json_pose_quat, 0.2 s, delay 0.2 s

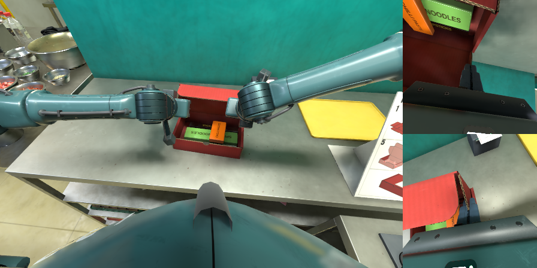R 505 -112 135, 64 -10 -76, -17 -99 -1, 2. L 529 100 140, 76 -9 -64, 11 99 -1, 2. Base. Head 3 49. Camera 107 4 499, 65 3 -76, 5 -100 0
{"right": {"position": [0.505, -0.112, 0.135], "rotation": [0.026, 0.935, -0.080, 0.343], "gripper": 0.002}, "left": {"position": [0.529, 0.100, 0.140], "rotation": [0.422, 0.049, 0.905, -0.026], "gripper": 0.002}, "base": [0.000, 0.000, 0.000], "head": [0.047, 0.858]}

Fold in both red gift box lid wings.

{"right": {"position": [0.489, -0.110, 0.112], "rotation": [0.037, 0.877, -0.077, 0.474], "gripper": 0.000}, "left": {"position": [0.511, 0.104, 0.116], "rotation": [0.546, 0.042, 0.836, -0.029], "gripper": 0.000}}
